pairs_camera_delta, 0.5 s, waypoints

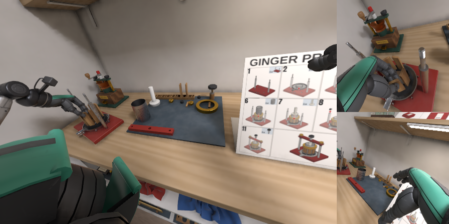R 204 -10 115, -35 44 83, -22 -90 38, 96, tips 15 -12 123, 21 106 124, 4 106 125, -13 107 122, -28 104 102. L -405 7 536, 40 70 60, 20 57 -80, 4, tips 15 -37 125, 24 -56 125, 7 -57 126, -10 -43 56, -22 -42 51. Base. Head 46 26. Camera 366, -17 -80 -57

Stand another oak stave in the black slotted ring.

R: position x=+0 y=+1 z=+0 | L: position x=+0 y=+1 z=+0 grip=+12 thumb thumb_x=+0 thumb_y=+6 thumb_z=+0 index index_x=+0 index_y=-7 index_z=+0 middle middle_x=+0 middle_y=-6 middle_z=+0 ring ring_x=+0 ring_y=+1 ring_z=+2 little little_x=+1 little_y=+1 little_z=+1 | base forward=+0 left=+0 turn_left=+0.0 | head pan=-0.1 tilt=-0.1
